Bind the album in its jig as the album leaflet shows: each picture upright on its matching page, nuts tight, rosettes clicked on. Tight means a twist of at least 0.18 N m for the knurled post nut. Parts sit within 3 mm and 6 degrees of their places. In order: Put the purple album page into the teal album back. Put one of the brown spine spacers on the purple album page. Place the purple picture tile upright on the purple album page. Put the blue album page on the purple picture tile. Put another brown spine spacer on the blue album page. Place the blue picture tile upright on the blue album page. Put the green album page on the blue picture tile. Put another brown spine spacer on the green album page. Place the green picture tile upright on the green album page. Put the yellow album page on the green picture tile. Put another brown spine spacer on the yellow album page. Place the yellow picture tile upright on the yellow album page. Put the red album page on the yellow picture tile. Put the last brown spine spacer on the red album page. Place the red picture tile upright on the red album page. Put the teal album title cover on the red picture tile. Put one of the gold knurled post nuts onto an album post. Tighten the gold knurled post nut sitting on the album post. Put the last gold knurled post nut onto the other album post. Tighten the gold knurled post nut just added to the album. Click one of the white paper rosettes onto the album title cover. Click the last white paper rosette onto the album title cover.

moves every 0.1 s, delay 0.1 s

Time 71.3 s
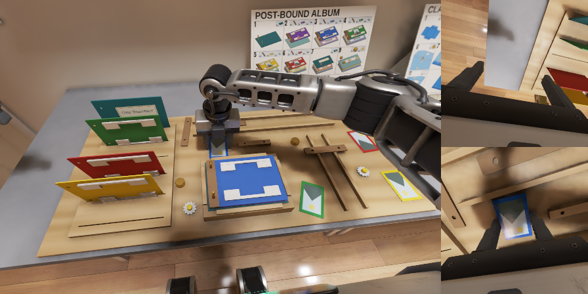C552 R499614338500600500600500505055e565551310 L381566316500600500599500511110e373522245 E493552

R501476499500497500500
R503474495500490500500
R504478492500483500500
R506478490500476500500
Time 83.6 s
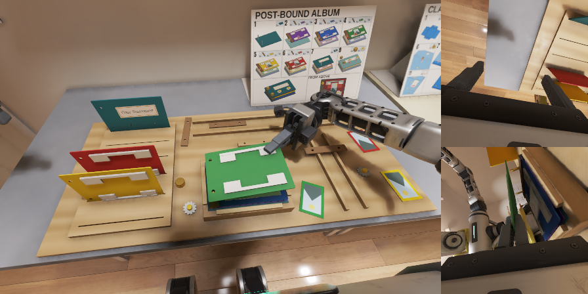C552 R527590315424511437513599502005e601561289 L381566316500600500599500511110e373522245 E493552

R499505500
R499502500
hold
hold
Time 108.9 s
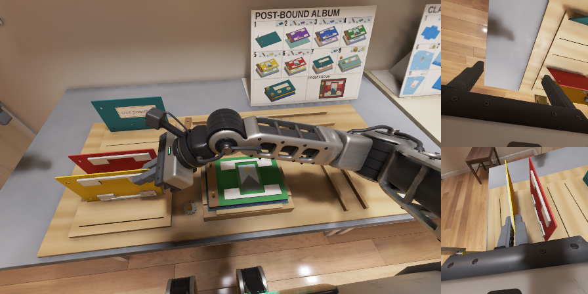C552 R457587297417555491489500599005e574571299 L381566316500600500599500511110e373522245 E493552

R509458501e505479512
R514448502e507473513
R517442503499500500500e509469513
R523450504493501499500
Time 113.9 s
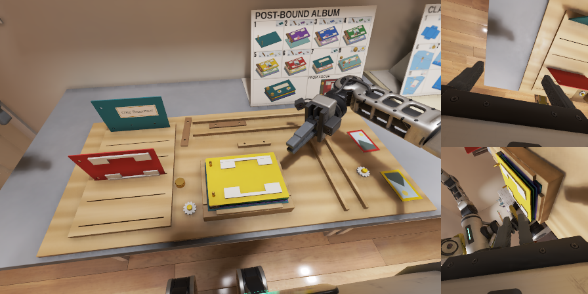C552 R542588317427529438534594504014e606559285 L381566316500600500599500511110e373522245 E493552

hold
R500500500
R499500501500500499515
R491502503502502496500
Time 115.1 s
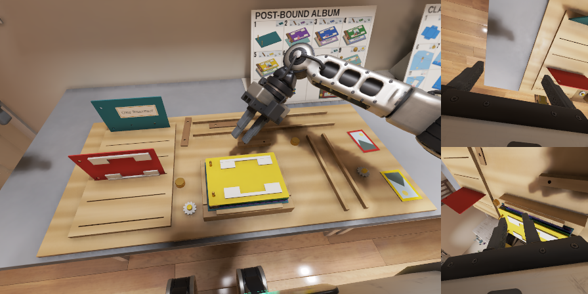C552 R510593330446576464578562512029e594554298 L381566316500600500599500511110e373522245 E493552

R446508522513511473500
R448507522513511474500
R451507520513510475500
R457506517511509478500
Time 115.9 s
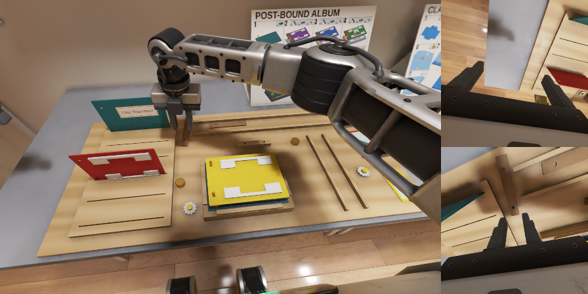C552 R474600344499600499600501499029e540540312 L381566316500600500599500511110e373522245 E493552

hold
hold
hold
hold
R500511500
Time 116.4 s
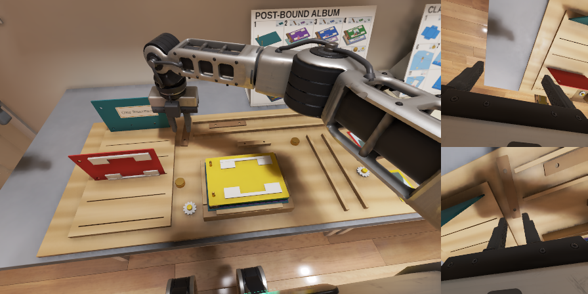C552 R473601345500600500600500499029e537541311 L381566316500600500599500511110e373522245 E493552

R501522500
R501525500
R500521500
R500516500
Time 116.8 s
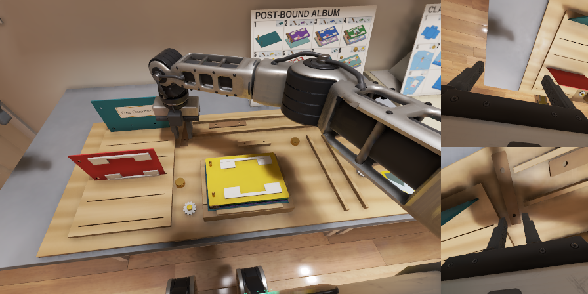C552 R473609345500600500600500499029e536544310 L381566316500600500599500511110e373522245 E493552

R500511500
R500505500
hold
hold
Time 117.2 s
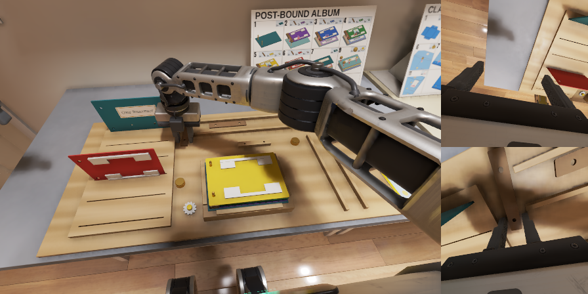C552 R473613345500600500600500499029e535547310 L381566316500600500599500511110e373522245 E493552

R500500501500500500471
hold
hold
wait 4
R500488499
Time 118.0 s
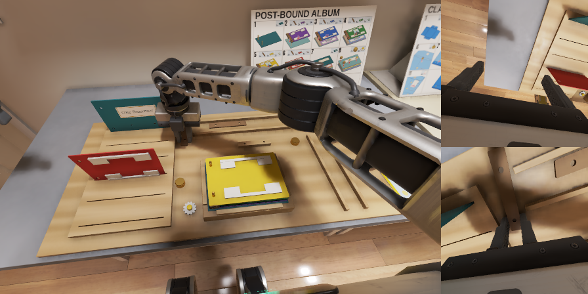C552 R473613345500600500600500499021e535547310 L381566316500600500599500511110e373522245 E493552

R502474496
R507462489
R512457480500499500500
R516454471499498500500
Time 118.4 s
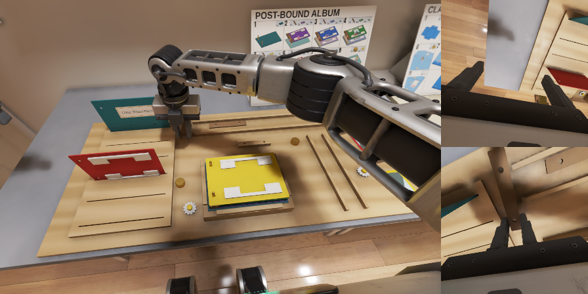C552 R474604342500600501600500499021e540542312 L381566316500600500599500511110e373522245 E493552

R520456463499497500500
R525468455499497499500
R530481448499497499500
R531493445499497499500
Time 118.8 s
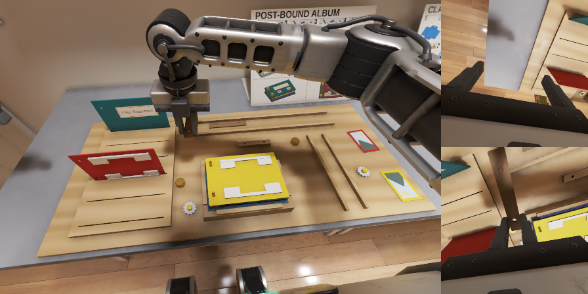C552 R483586327500600501600500503021e554535314 L381566316500600500599500511110e373522245 E493552

R531502445499496499500
R530512446499496499500e527505497
R527518451499497500500
R519520466499498500500
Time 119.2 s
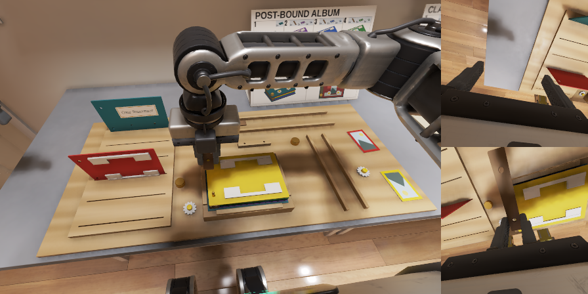C552 R496586304500600501600500508021e567535313 L381566316500600500599500511110e373522245 E493552

R510520482
R504513493
hold
hold
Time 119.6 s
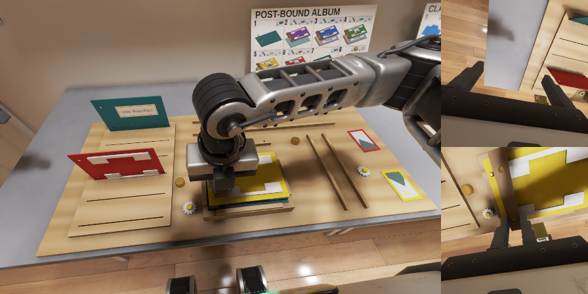C552 R501593294500600500599500510021e571539312 L381565316500600500599500511110e373522245 E493552

hold
hold
R493501499500499500500
R486502497501499500500
R488504497
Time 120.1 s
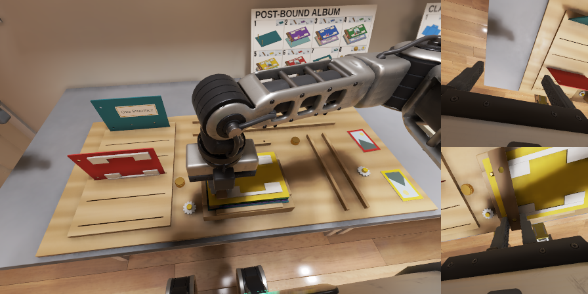C552 R500593294500600500599500511021e570539312 L381565316500600500599500511110e373522245 E493552

R494505499
R498506500
R500508500
R500509500
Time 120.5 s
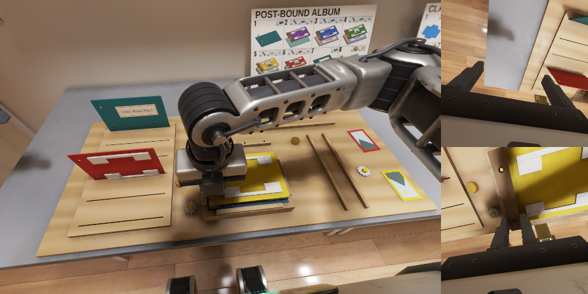C552 R497595293500600501599500511021e566540313 L381565316500600500599500511110e373522245 E493552

R500509500
R500506500
hold
hold
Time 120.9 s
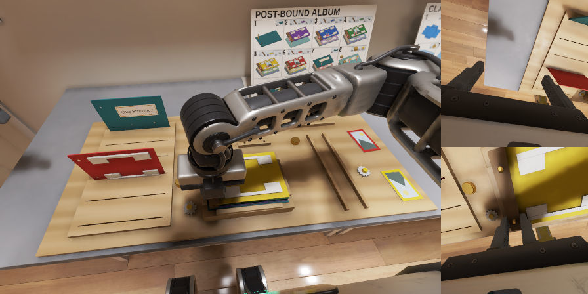C552 R497599293500600501599500511021e566542313 L381565316500600500599500511110e373522245 E493552

hold
R500500500500500500510
R500500500500500500506
hold
hold
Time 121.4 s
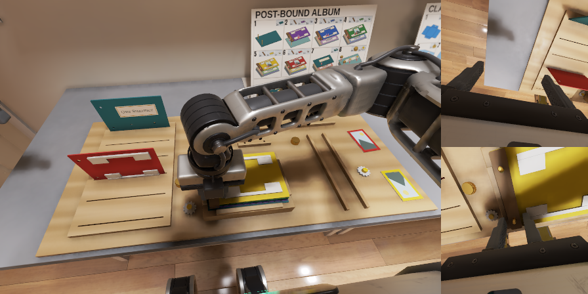C552 R497599293500600501599500511027e566542313 L381565316500600500599500511110e373522245 E493552

R500496500
R500489500
R500484500
R500485500
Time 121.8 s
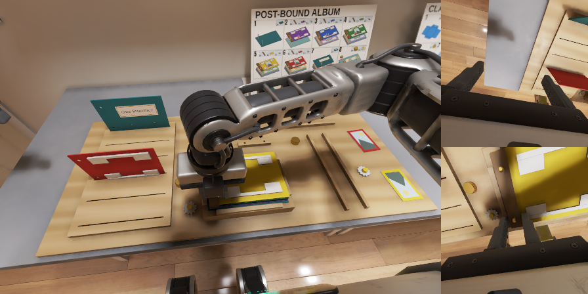C552 R497597293500600501599500511027e566541313 L381565316500600500599500511110e373522245 E493552

R500490500
R500496500
hold
hold
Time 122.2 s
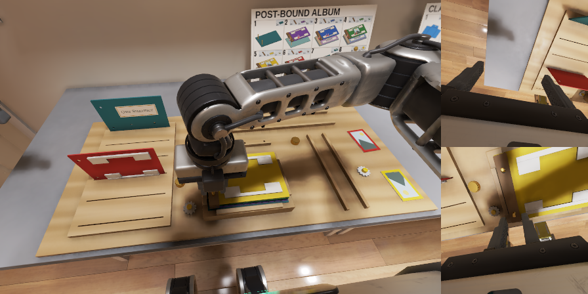C552 R497592293500600501599500511027e566539313 L381565316500600500599500511110e373522245 E493552

hold
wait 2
R509491501500500500540
R520484502500500500540
R539489505500499500534
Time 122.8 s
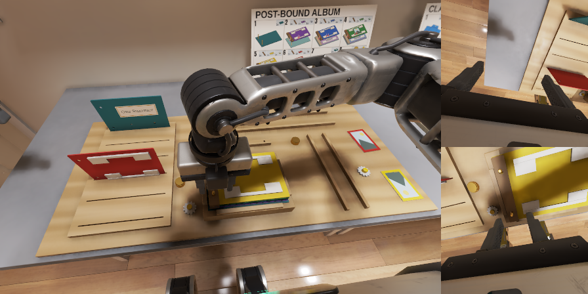C552 R499589293500600501599500511060e568538313 L381566316500600500599500511110e373522245 E493552

R557500507
R565505508
R566506507
R566506507e567494449
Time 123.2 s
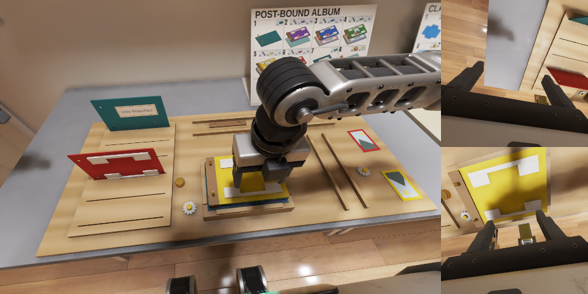C552 R523589296499600501599500512078e592536305 L381565316500600500599500511110e373522245 E493552

R566506508e561491441
R566506507e552491435
R567506507e542489432
R567506508
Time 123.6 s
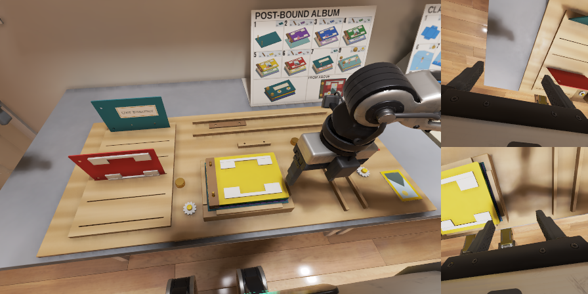C552 R552592299499600501599501512078e618534279 L381566316500600500599500511110e373522245 E493552

R567506508500499499500
R566506508
R566505508
R566505507
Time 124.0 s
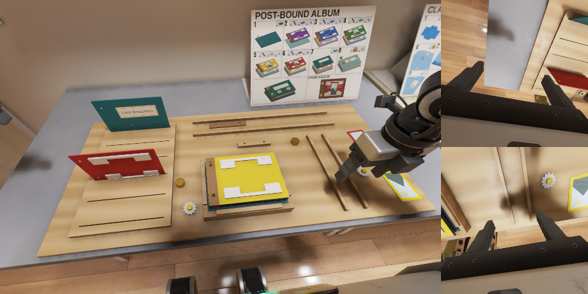C552 R581595303500600501599500513078e629530252 L381566316500600500599500511110e373522245 E493552

R566505507
R564505508e501498479
R559506507
R543510505
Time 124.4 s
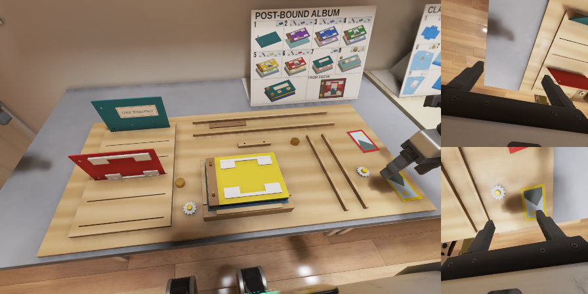C552 R609597306500600501599500513078e630527238 L381566316500600500599500511110e373522245 E493552

R525512503
R510508502
R503503501
hold
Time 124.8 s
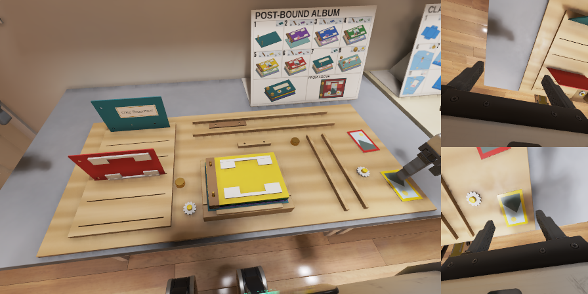C552 R619601307500600501599500513078e630527237 L381566316500600500599500511110e373522245 E493552

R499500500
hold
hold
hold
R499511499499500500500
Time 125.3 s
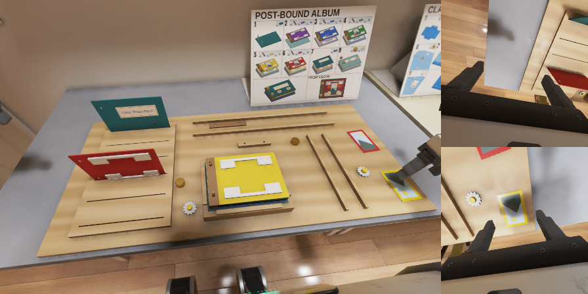C552 R619601307500600501599500513078e630527238 L381566316500600500599500511110e373522245 E493552

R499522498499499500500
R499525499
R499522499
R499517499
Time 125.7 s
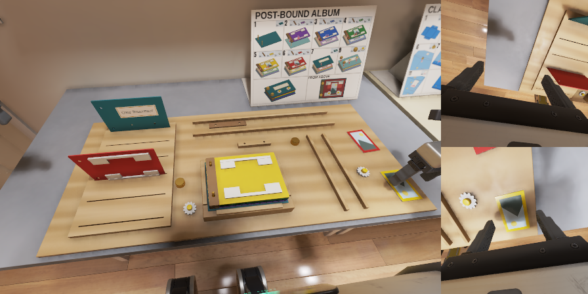C552 R619608306500600500599500514078e630527240 L381566316500600500599500511110e373522245 E493552

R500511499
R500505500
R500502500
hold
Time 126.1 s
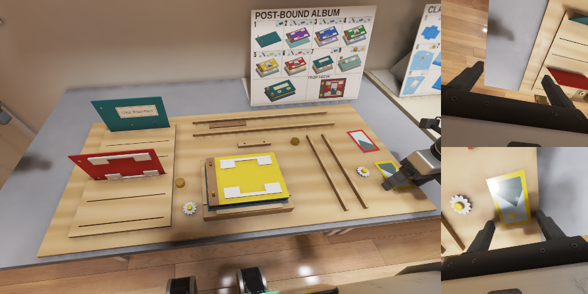C552 R618614306500600500599500514078e630527242 L381566316500600500599500511110e373522245 E493552

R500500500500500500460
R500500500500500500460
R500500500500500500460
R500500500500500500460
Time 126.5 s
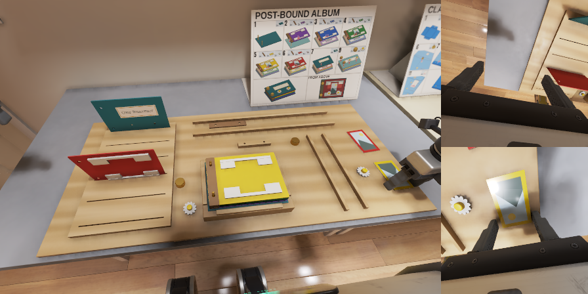C552 R618614306500600500599500514055e630527242 L381566316500600500599500511110e373522245 E493552

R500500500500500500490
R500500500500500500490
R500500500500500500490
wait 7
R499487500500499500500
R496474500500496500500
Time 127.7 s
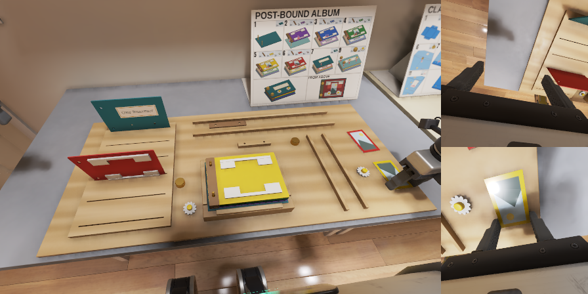C552 R618613306500600500599500514055e630527242 L381566316500600500599500511110e373522245 E493552

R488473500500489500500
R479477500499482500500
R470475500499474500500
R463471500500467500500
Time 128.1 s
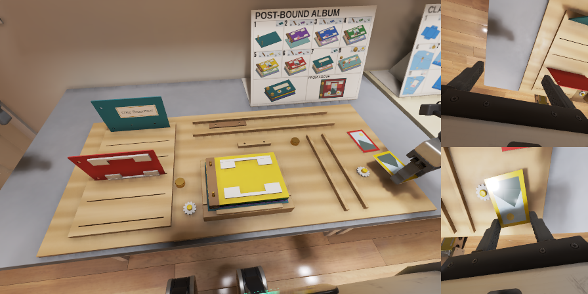C552 R612602306500600500594500534055e630526239 L381566316500600500599500511110e373522245 E493552

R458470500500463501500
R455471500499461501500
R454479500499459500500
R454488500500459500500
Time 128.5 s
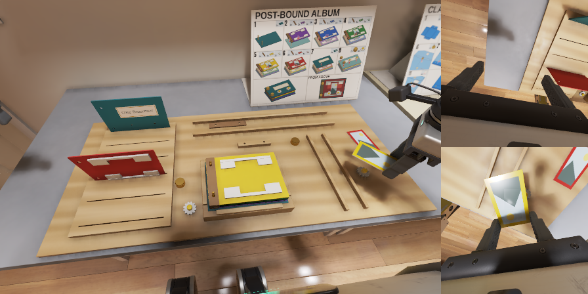C552 R593589306500600500561500579055e630527243 L381566316500600500599500511110e373522245 E493552

R454495500500460501500
R454499500500460501500
R455501499500460500500
R455500500500460500500e488504542
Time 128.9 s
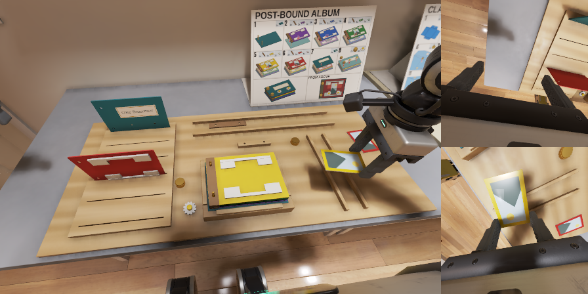C552 R573587306500600500504500600055e628530256 L381566316500600500599500511110e373522245 E493552

R454500500500459500500
R454500500500459500500
R455501499499460501500
R455502500499460501500
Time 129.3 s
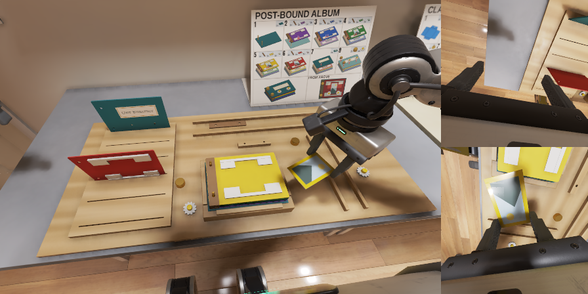C552 R553587306501600500445500583055e621532275 L381566316500600500599500511110e373522245 E493552

R454505500500460500500e468505542
R454507500500460500500e464502540
R456508500500461501500e463505534
R459510500500464501500e465507528
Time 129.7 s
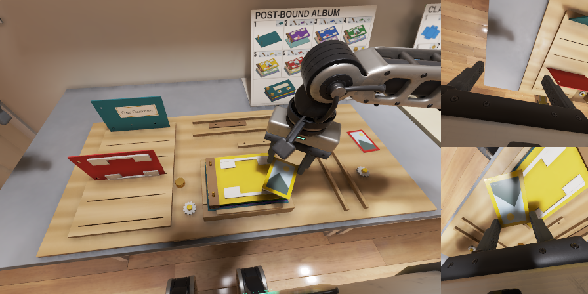C552 R534589306501600500407501537055e607534294 L381566316500600500599500511110e373522245 E493552

R465509499500469501500
R472508500500475500500
R482511500500483500500
R490514500500491501500
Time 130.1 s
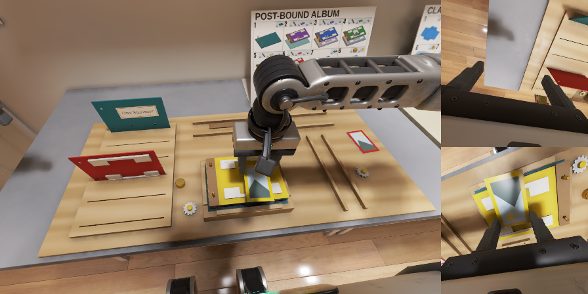C552 R520594306501600500400501494055e593537304 L381567316500600500599500511110e373522245 E493552

R496510500500496501500
hold
R500500500
hold
R500500500
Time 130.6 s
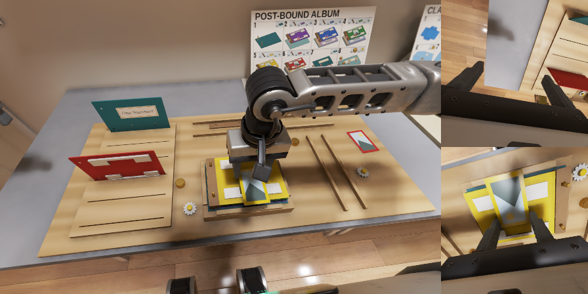C552 R518597306500600500401500488055e590540305 L381567316500600500599500511110e373522245 E493552

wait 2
R500486500
R498471503
R491464518
R483467535500500499500
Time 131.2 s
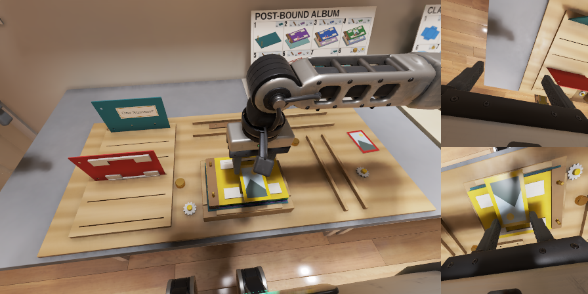C552 R518591306499600500401499489055e590537306 L381567316500600500599500511110e373522245 E493552

R477479550
R474496556
R476520552
R480540544
